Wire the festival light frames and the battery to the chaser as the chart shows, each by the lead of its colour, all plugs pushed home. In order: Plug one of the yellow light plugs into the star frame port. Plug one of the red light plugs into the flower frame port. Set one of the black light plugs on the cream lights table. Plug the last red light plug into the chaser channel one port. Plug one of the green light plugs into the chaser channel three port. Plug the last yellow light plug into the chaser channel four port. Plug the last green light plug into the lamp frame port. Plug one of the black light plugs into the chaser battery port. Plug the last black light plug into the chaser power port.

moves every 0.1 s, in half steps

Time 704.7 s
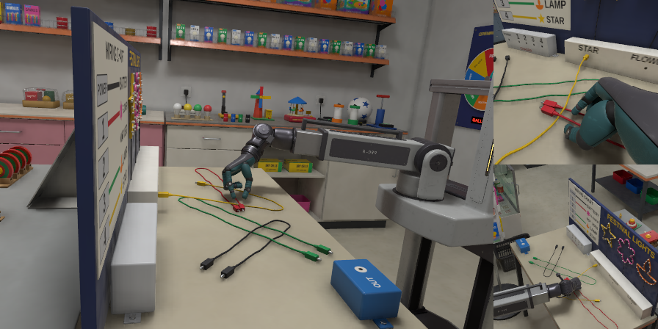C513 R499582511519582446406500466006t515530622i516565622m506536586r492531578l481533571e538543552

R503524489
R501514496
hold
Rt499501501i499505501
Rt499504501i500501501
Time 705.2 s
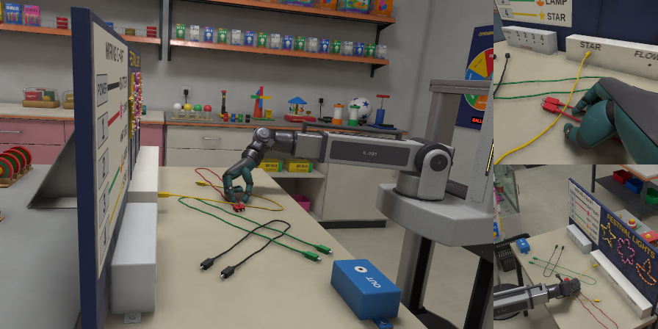C513 R499584510519582446406500466006t516531622i515567623m506536586r492531578l481533571e539545550

hold
Rt499505500i501495500
Rt498505499i500495499
Rt498505499i500495499
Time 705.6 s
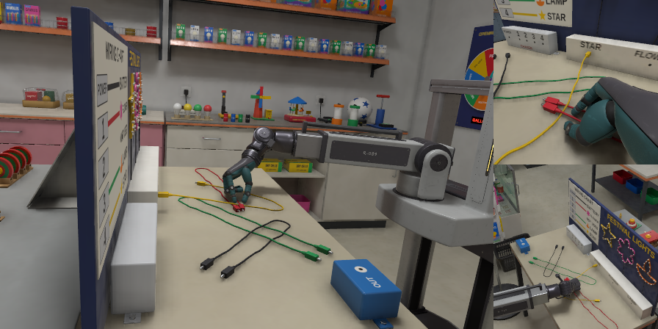C513 R499584510519582446406500466001t517534622i516563622m506536586r492531578l481533571e539545550

hold
Rt498504500i500502500
hold
Rt498504500
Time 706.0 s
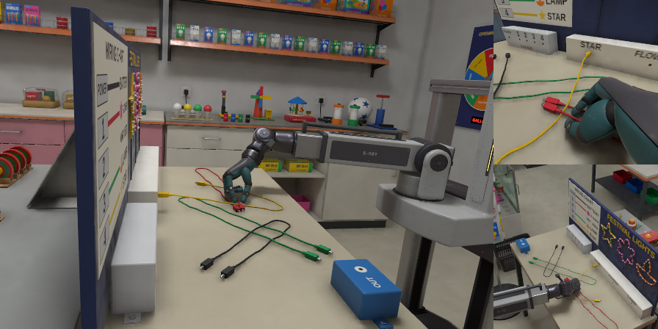C513 R499584510519582446406500466000t517538622i516563622m506536586r492531578l481533571e539545550

Rt498505500i500503501
Ri499503501
Rt497505500i499507501
Rt498506498i500498500r500500499l501500500
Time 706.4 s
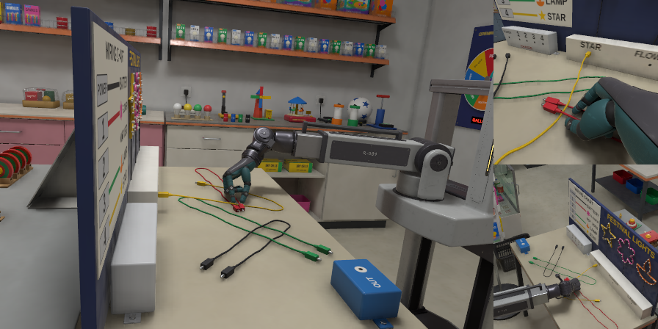C513 R499584510519582446406500466000t518541623i515568623m506537587r492531578l481533571e539545550

Rt498512495i501490498m500498496r500499496l501499497
Rt498506497i501494499l502499496
Rm500498496r500499496
Rt498507497i500496499m500498496r500499496l501499496
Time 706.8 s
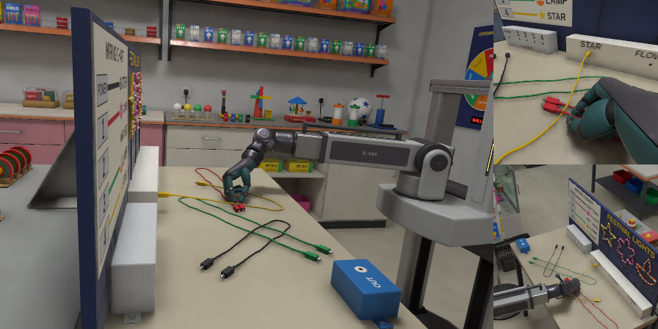C513 R499584510519582446406500466000t518545621i516562622m506536585r492530575l482531567e539546550

Rt498506498m500498496r500499496l501499496
R500496500t498505499i500498500m500498496r500499496
R502492499m501498496r500499496l501500497
R505492496t498504498m501498496r500499496
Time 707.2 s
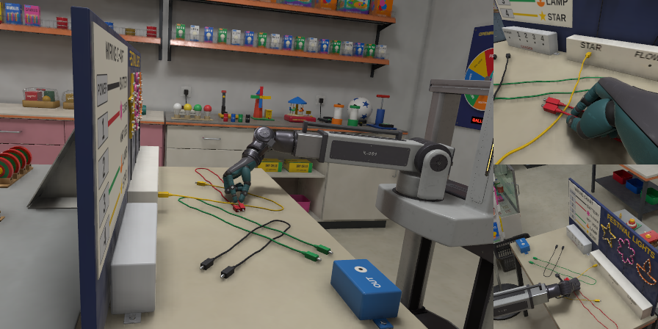C513 R499583510519582446406500467000t518545621i516562622m506536583r492529570l483530562e539545550

R511492495t498506498i500496499l501501498
R515496496t498507498i501495499m500498496r500500497
R515500496t498508498
R513504496i501495499r500500497l501500499
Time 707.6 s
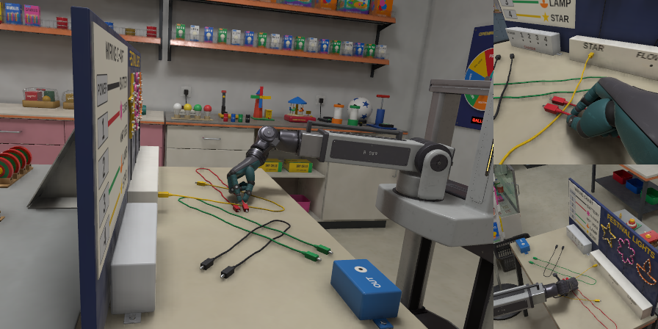C513 R502582509519582446406500467000t518546622i516562622m506536583r492529568l483531560e542544549

R512506497i501494499m501499496
R508508498
R504508499t499507497m501499496r499500497l500500499
R500506500t498509496i501492498
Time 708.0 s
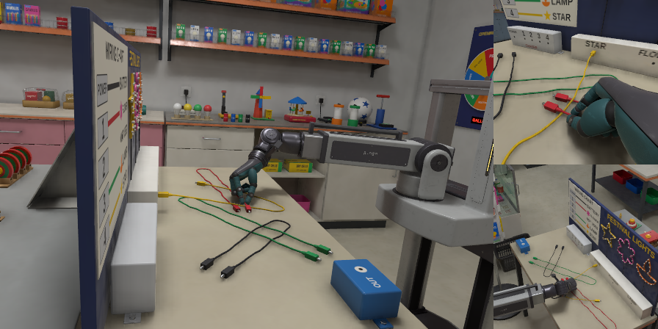C513 R504584508519582446406500466000t518547622i516562622m506536582r492528566l483531558e544545549

Rm500499496
Rt498507498i501494499r500501498
Rt498506498l501500501
Rm501499496r500501499l501500502
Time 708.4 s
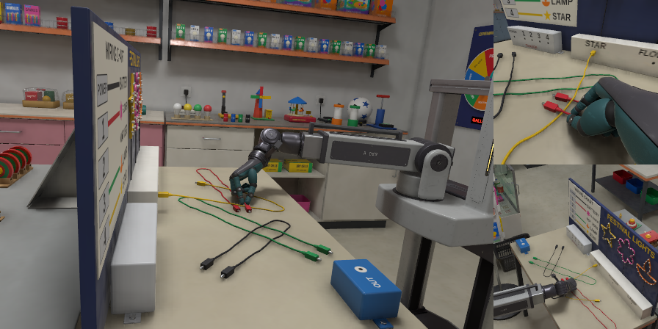C513 R504584508519582446406500466000t518547622i516563622m506536581r492529565l483531558e544545549

R502502501t498507496i501492498m501499496
R507500504t498508496i501491498l501500501
R510500506t498509496i501490498m500499496r500500498l501500500
R509502504t498507497i501493498m500499496
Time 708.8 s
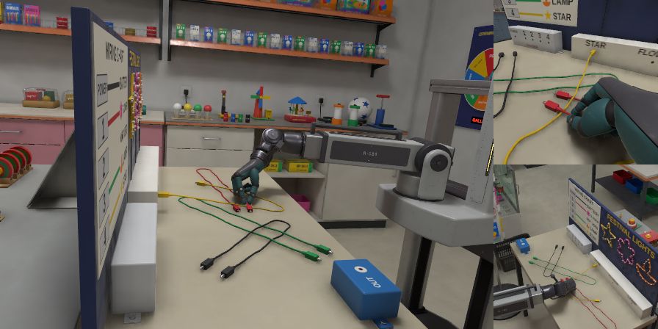C513 R506584509519582446406500467000t518547622i516562622m506537580r492529565l483531558e546545549

Rt498506498i501494499
Rr499500499l501500502
Rt498508497i501492499m501498497
Rt498509496i501491498l501500501
Rt499511495i502489497m500499496r500500498
Rt499512494i502487497m500499496l500500499
Rm500499497
Rt498505497i501490498m500499500r499500502l500500502
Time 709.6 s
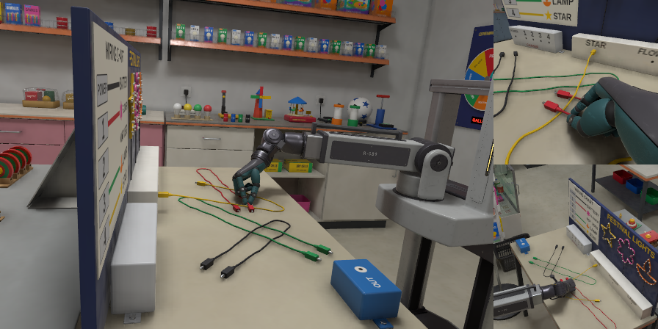C513 R506584509519582446406500466000t518547622i516562622m506535576r492529564l483531557e546546550

Rt498492500i500498500m500500505r499501507l500500506
Rt497483500i499504500m500500508r500500509l500500510
Rt497482501i499505501r500502510l500501510
Rt497483501i499505501m500501505
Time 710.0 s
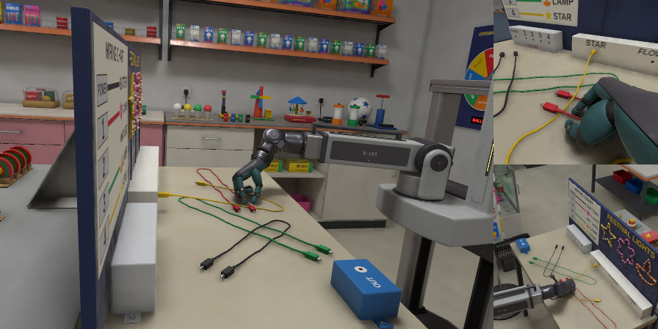C513 R506584509519582446406500466001t517534621i515565623m506535584r492530575l482531567e546545550

Rt497486501m500501504r499502504l500502505
Rt497489500l500501502
R498500501t496491501l500501502
R498490501t496491501i500502500
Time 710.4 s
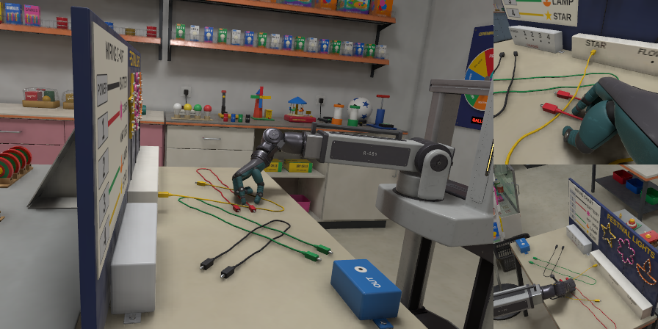C513 R506584509519582446406500466012t515524621i515566623m506536587r491532578l482532570e546545550

R498476499
R495468491500502500500t499500500
R492468486500504500500t502505500
R492476486500506500500t502506500
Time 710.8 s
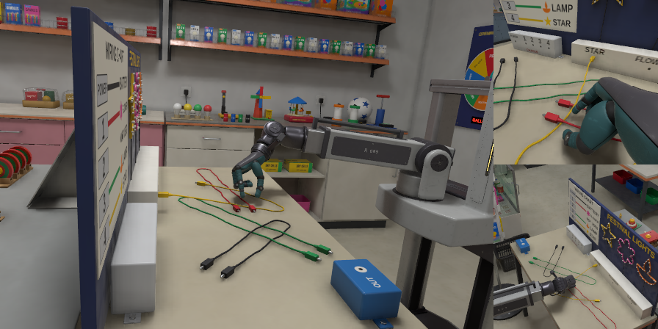C513 R505577507518582446405500468014t514523622i515568623m506536587r491532579l482532570e546541548

R492482488t502505500
R493492491
hold
hold
hold
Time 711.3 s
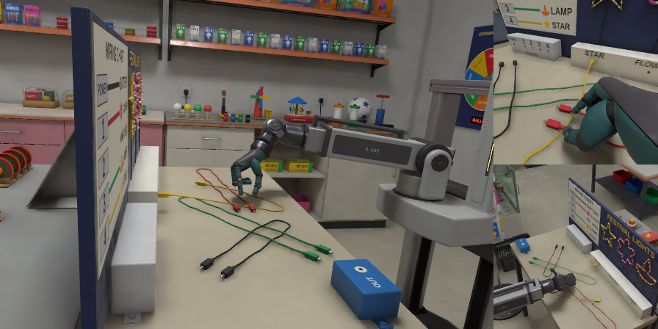C513 R504576506517582445405500469011t515527622i515568623m506536587r491532579l482532570e545539546

R505510488t500503500i500498500
R511520474t500503499i500495499m500500499r500500499l501500500
R515528465t500508498i501490498m500499497r500499496l501500498
R513532465t500501500i500499500m500501500r500500499l500500501
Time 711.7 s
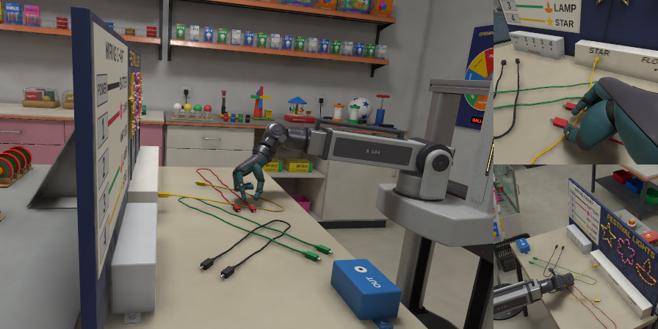C513 R507579501518582445405500469004t515530621i516563622m506536586r491532578l482532570e548542543

R509530474t500501500m500500501l500500501
R506524484t500503499i500499500m500499499r500499498l501500499
R500512494t500499501i500502500m500500501r500499500l501500501
Rt500501500i500498499
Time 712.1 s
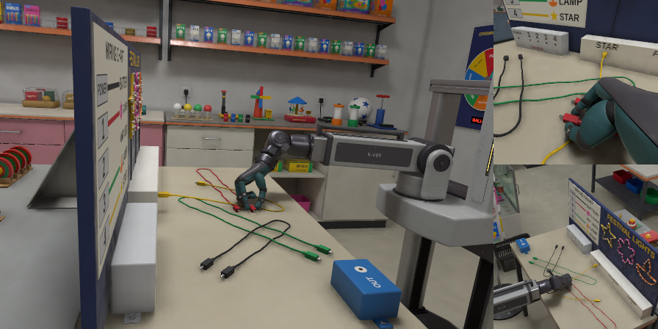C513 R508584497517582445405500470001t516533621i516562622m506535586r491531577l482532569e549545540

R498504501t499498501i500501500r500500501
Rt499502501i500502500l500501501
hold
hold
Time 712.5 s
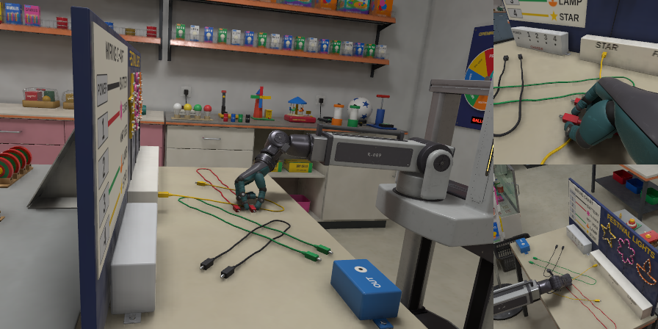C513 R508584498517582445405500470002t516534621i516565622m506536587r491531579l482532570e549545540

Rt498503501i499502501
Rt498503501i499502501
Rt498504500i500501500
Rt498505500i500496500
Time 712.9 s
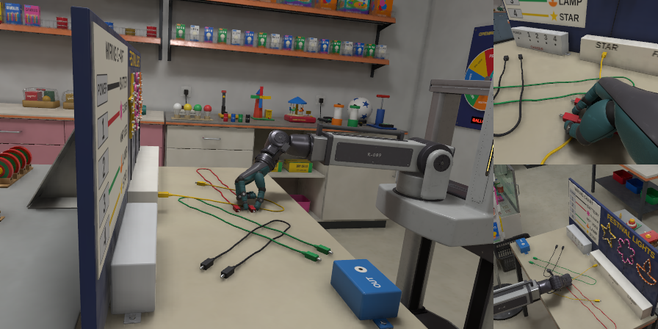C513 R508584498518582445405500469001t517536623i515567623m506536587r491531579l482532570e549545540

Rt498505500
Rt498505499i500499500
Rt498503498
Rt498508496i501494499m500499498r500500497l501500499
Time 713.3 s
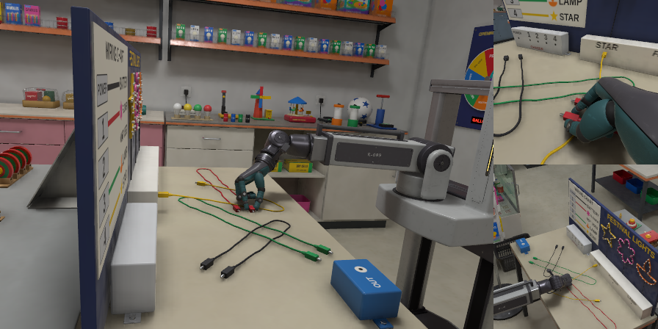C513 R508584498518582445405500469000t518538623i515565623m506536587r491531579l482532570e549545540

Rt499513494i502488497m500498496r500499496l502499496
Rt499514495i502486497m500498496r500499496
R498500501t499513495m500498496r500499496l502499496
R498492501m500498496r500499496l501499496
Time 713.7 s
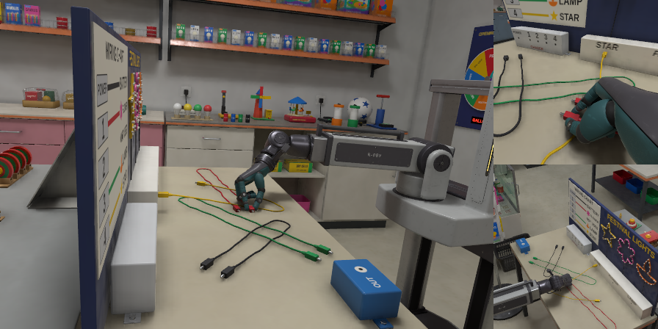C513 R508584497517582445405500469000t518540621i515564622m506534583r491530575l483531566e549545540

R499484502t499510496i502489498m501498496r500499496l501499496
R497472505t499505498i501494499m501499496r500499496l501499496
R497464505t499504498i501496499m501499496r500499496l501500497
R497468505m500499496r500499496
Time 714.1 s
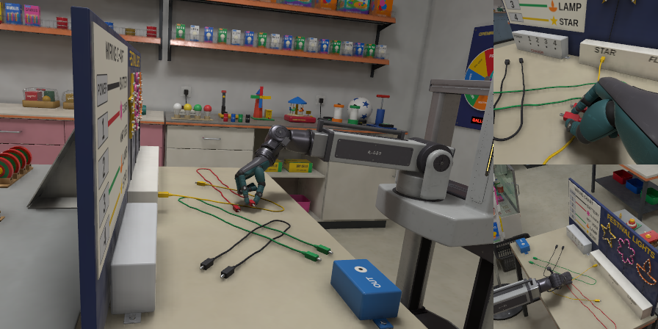C513 R508579498517582445405500470000t517539622i516564622m507533579r492529571l483530561e549541540

R497478505m500499496r500500496l500501499
R497488503t500506498m500499496
hold
hold
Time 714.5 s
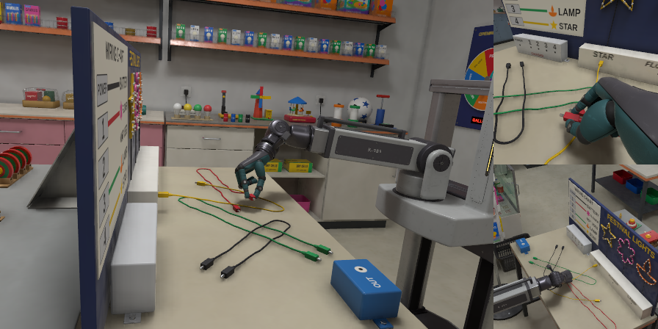C513 R508575499517582445405500470000t516539622i516564622m507532575r492529568l483531559e549539540

hold
hold
R486488508500512500500
R469472517502526499500
R452460528502542499500
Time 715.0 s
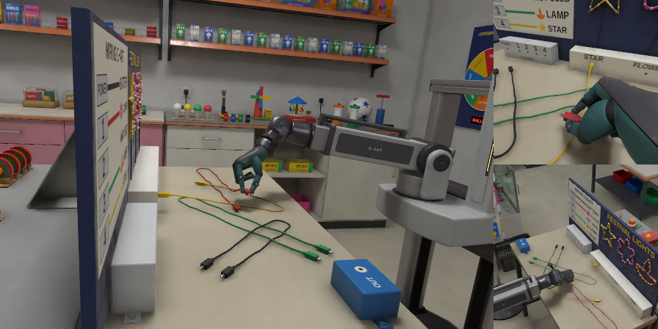C513 R503572501511582444402500481000t516539622i516564622m507532575r492529568l483531559e549536540

R438460536503554497500t502507498i500495499m500501499r500500497
R426468546503566497500t502509497i500493499m500500498l501500500
R419480550503574497500t502510496i501491498m500500497r500500496l501500499
R417490553501578498500t501510496i502489498m500500497
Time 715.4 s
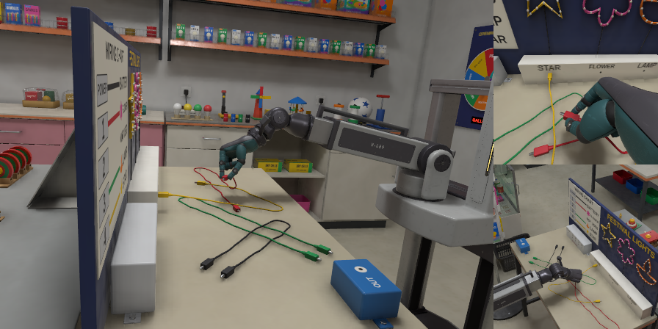C513 R487566511487583447404503529000t518540621i515564622m507532572r492529566l483531558e546530537

R419496552501576498500t501512495i502487497m500500497l500500499
R420502554502578499500r500500497
R422504553503578503500
R424508553502578506500t500512495
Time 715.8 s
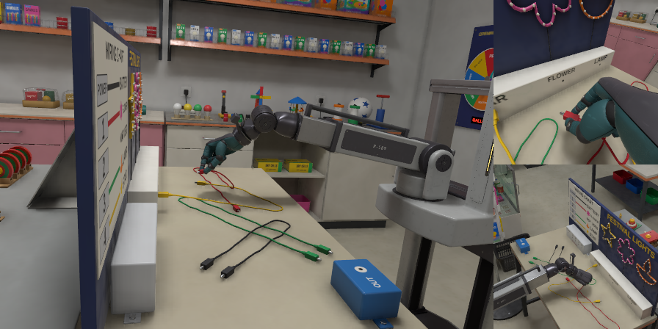C513 R470566523461584462434503575000t518540621i516564622m507532570r492529564l483531557e536529529

R425510550502578506500
R432514544502572508500
R438520536502562508500
R439526519502542506500
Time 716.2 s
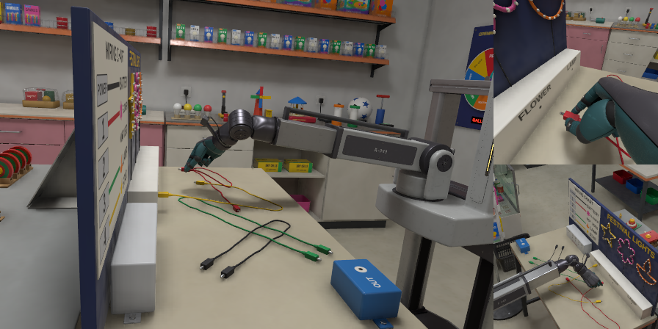C513 R455569532444581485476501597000t518540621i516564622m507532570r492529564l483531557e519532521

R441532504501522502500
R453526497502508501500t500510496i502489497
R468518497t500505498i501494499
R484510496t499503499i500496499m500500501l501500501
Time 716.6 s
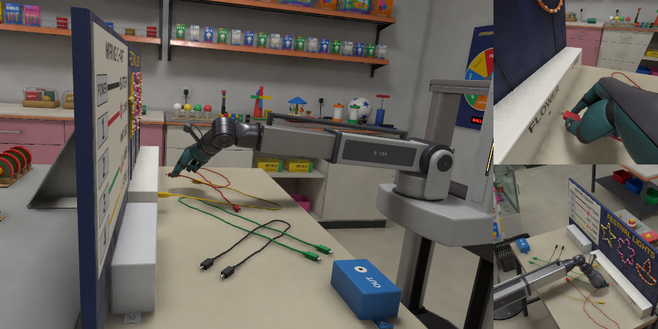C513 R447574532442581489481500598000t518540622i516564623m507532570r492529564l483531557e508537517

Rm500500502r500501500l501500502
R500500500m500500503l501500503
Rr499501501
hold
hold
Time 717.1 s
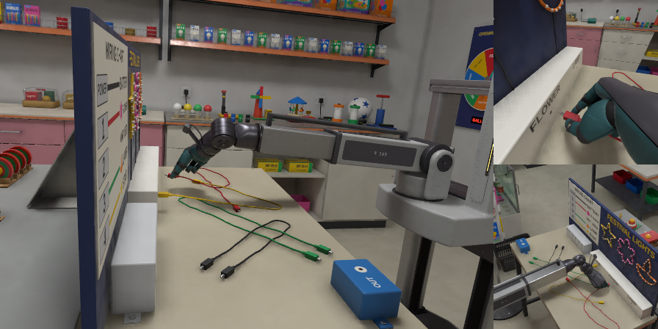C513 R447574532442581489481500598000t517539622i515564622m507532573r492530566l483531559e507537517

hold
R492500500499496496500
R485498498500490494500
R484498496501488496500
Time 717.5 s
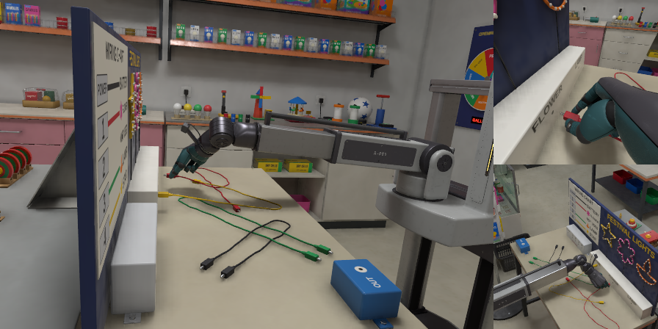C513 R445574531444582488478500598000t517539622i515564622m507532573r492530566l483531559e506536517

R486498496501490496500
R487500498501494498500
R487500498
R489502497500500500500
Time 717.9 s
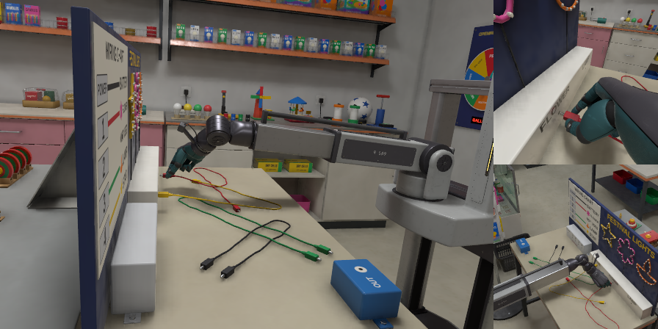C513 R443574530447583486474500596000t517539622i515564622m507532573r492530566l483531559e503536518

R493500498500502500500
R495500497500504500500
R495500497
hold
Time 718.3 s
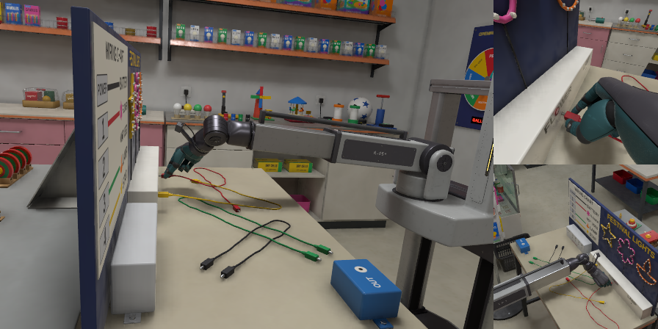C513 R442574530446583487476500597000t517539622i515564622m507532573r492530566l483531559e502536517

Rt501506498i501494499r500500498
Rt502508497i501492498m500500499r500500497l501500500
Rt502509497i501490498m500500498l501500499
Rt502513495i502485497l501500500
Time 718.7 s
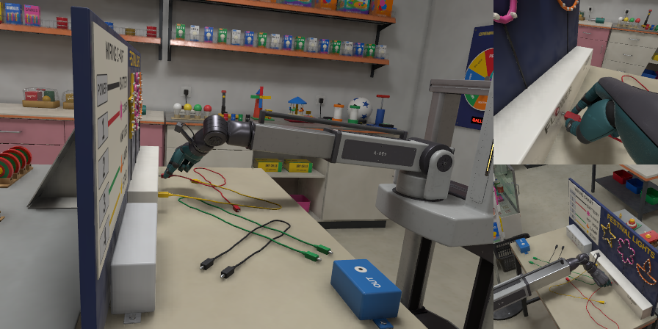C513 R441574530446583487476500597000t517539622i515564622m507533572r492530565l483531558e502536517

R497502503498494507500t503524487i504474491m499500500r500500499l501500501
R495504504497488511500t505533480i507463484r500500499
Ri504462482m500500499r500500498l501500500
R495504495499498502500t507532481i499460480
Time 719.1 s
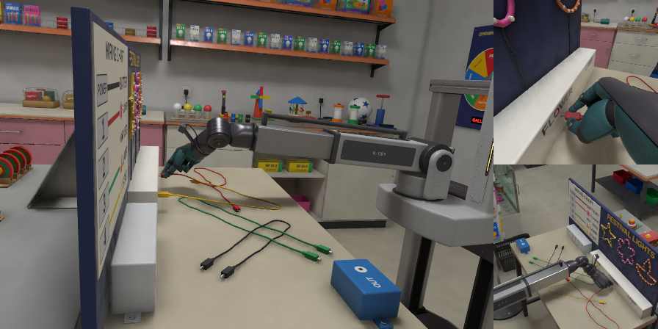C513 R441574531443580483471500596000t515542621i519564623m506533572r492529565l483531558e504538519

R492504494500504500500i505460481
R490504494500508500500t509534479i507461482m500500499
R488504493500510500500t509534479i508462483
R486504494500510500500
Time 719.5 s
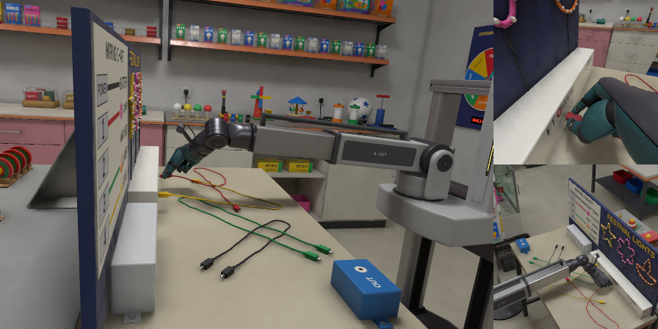C513 R440574530442580486476499597000t515541621i516564622m507533571r492529564l483531557e502538517

R486504494
R484506494500502500500
hold
Rt507535478
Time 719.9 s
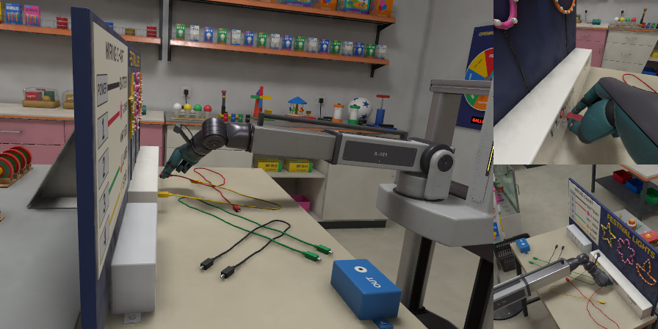C513 R439574529441580488479499598000t514541621i515564622m507533570r492529564l483531557e501538515

R492506500498496501500
R496506501498490501500
R501504502500488500500
R501504502500488500500
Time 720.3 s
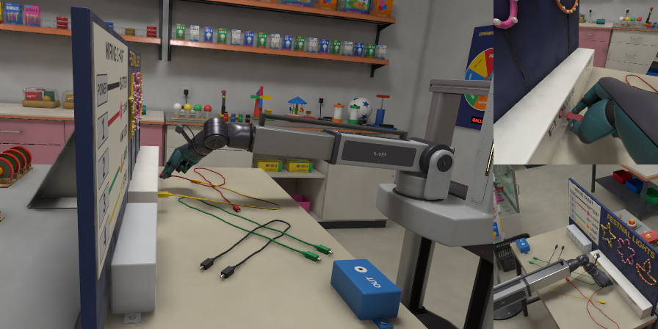C513 R440574530442580485474499597000t513542621i516564622m507533570r492529564l483531557e502538517

R501502502
R500502500
hold
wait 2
R499502498499500498500t506527485i505470489
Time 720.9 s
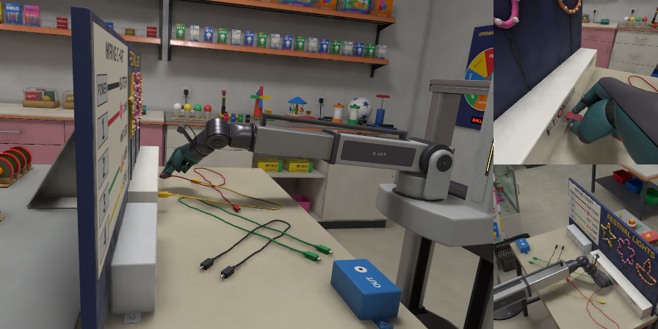C513 R440574530442580483471499596000t513541621i516564622m507533570r492529564l483531557e503538519

Rt502510496i502490498r500500499l500501500
Rt500499500i499500500r499500500l499500500
Ri499500500r500500501l500499500
R498502501i499500500r500500501l501500500
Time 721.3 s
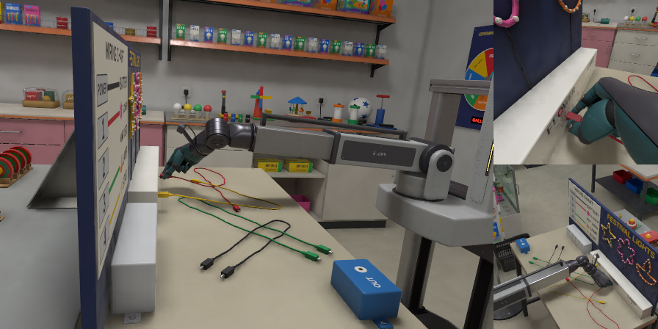C513 R440575530443580483471500596000t513539621i515566623m507533570r492529565l482531557e503538518

Rt500500499r501500500l501500500
Rt500498499i500502500r500500499
Rt501492500i500505500m500500504r500500503l500500504
Rt501489500i500506500m500500507r499501507l500501509
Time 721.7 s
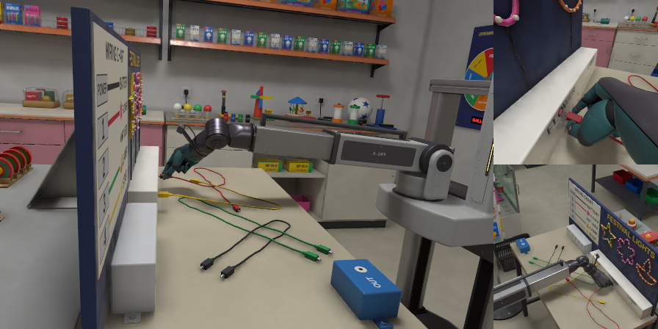C513 R440575530443580483471500596000t513537621i515568623m507533571r493529565l483530557e503538518

Rt501492501i500503500m500502511r499501506l500501507
R501500502i500499500m500502507
R508502506500504500500t501500501i500497500m500501505r499501503l500500505
R515502510500508500500i500496500m500501503l500500505
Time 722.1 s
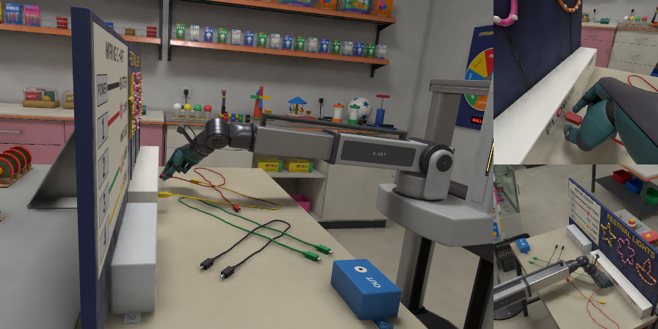C513 R440575530442580484472500596008t514529622i515569623m507534581r492531573l482531565e504538519

R517504510500510500500i500497500m500501503r500501503
R515504508500508500500m500501503r500500502
Rm499502504r500500502l500501502
R503500503500502500500r500500502
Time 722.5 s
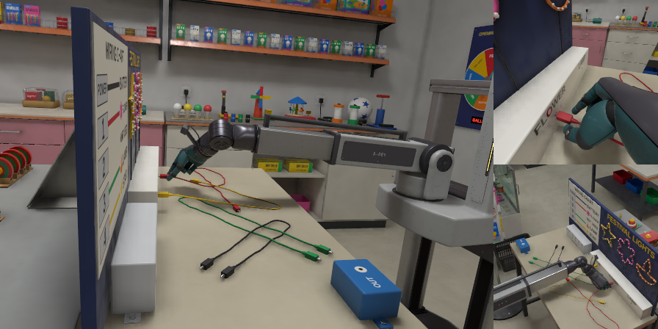C513 R444575532441580487477500597007t515529622i515567623m507535585r491531577l482531568e506539518

Rl500501502
hold
hold
R501502498500504500500
R503502495500508500500t500502500i500498500
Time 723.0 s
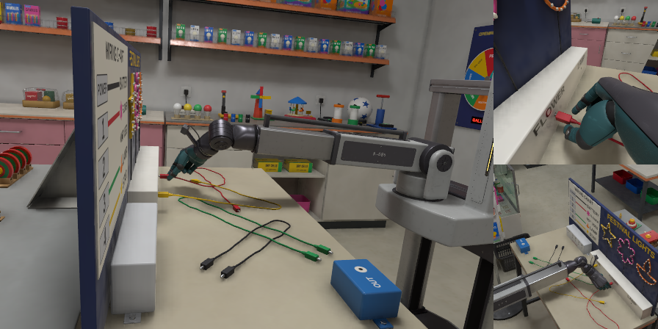C513 R444575532441580488479500598007t515529622i515567623m506536587r491531578l482532570e506539518

R501502496t500506500i501495499
Ri501495499
Rt500505500i500497500
Rt500504500i499502501
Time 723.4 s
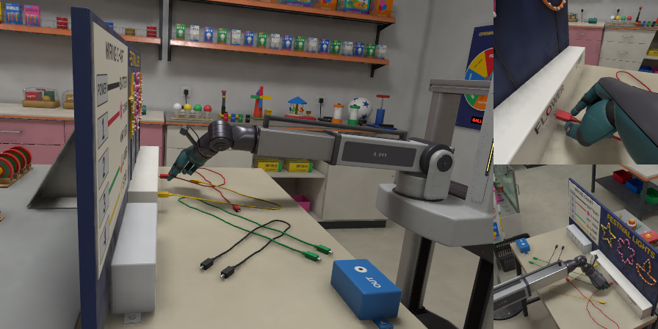C513 R444576532441580489481500598000t515535622i516562622m506537587r491531578l482532570e505539517

Rt500505500
Rt500499500i500499500
Ri501495499
hold
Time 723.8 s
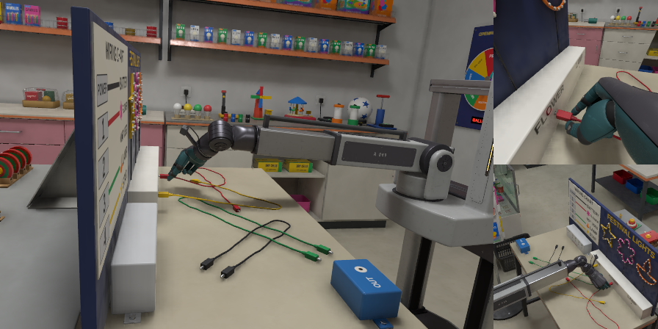C513 R444576532441580489481500598000t515535623i516563622m506537587r491531578l482532570e505539517

Rt500503499i500499500
Rt501516495i501490498m500499498r500499497l501500499
Rt503522491i503483495m501498496r500499496l502499496
Rt503518492m501498496r500499496
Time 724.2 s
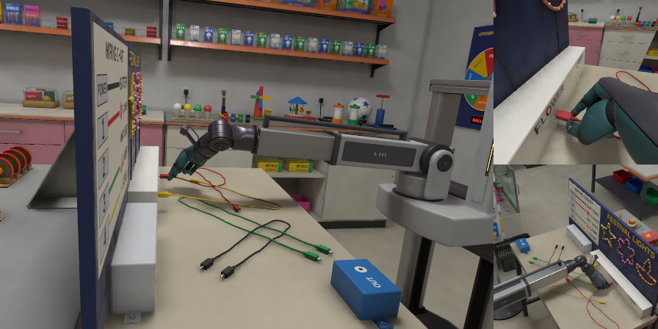C513 R444576532441580489481500598000t514538622i516561622m506536585r492531576l482531569e505539517

R496500501t503518492i503481494m501498496r500499496l502499496
R494500500t503521491i503477492m500498496r500499496l502500496
Rt504525488i504474490m500498496r500499496l501500496
Rt506529485i504470487m500498496r500499496l501499496
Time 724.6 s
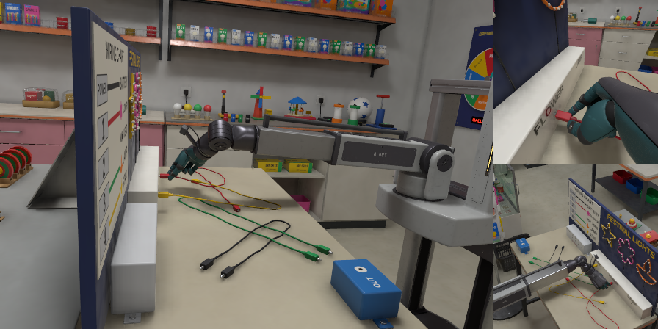C513 R444576532441580489482500598000t513539621i521559622m507534582r492530573l484531564e505539517

R493502498t508533482i501468484m500499496r500499496l500499496
Rt509536479i505465482m500499496r500499496l500500497
Rt510538477i507464481m500499496r500499496
R496500499499500498500t510539476i507464480m500499496r500500496l500501499
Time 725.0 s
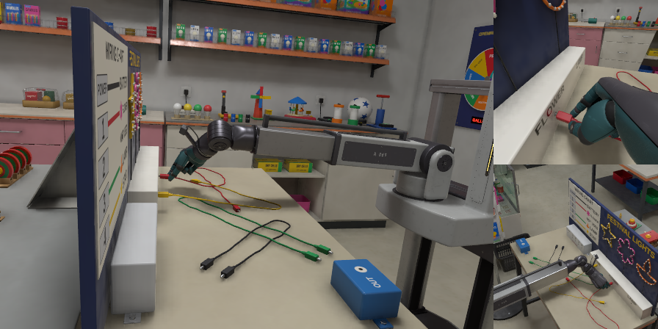C513 R444576532441580489481500598000t510539621i517558621m506535580r492528568l483530559e505539517

R494498500500498494500m501499496r500500496l500501499
R492498500503494489500
R491498498502496491500i507463480m500499496r500500497l501500499
R490500494501502496500
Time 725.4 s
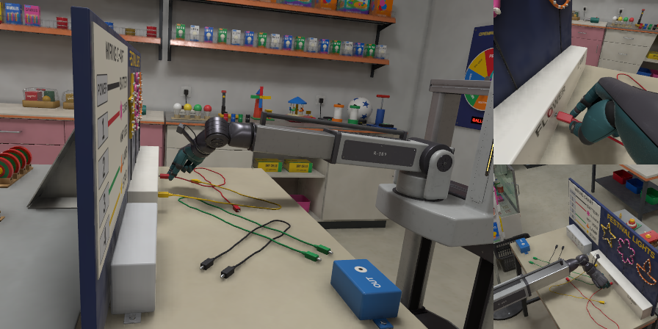C513 R443575532446583489480500598000t508539621i517557621m507534577r492528565l483531557e503537517

R488502493499504498500t512539477m500499496
R485504492500504500500
R485504492i508462479m500499496
R485504490500500500500
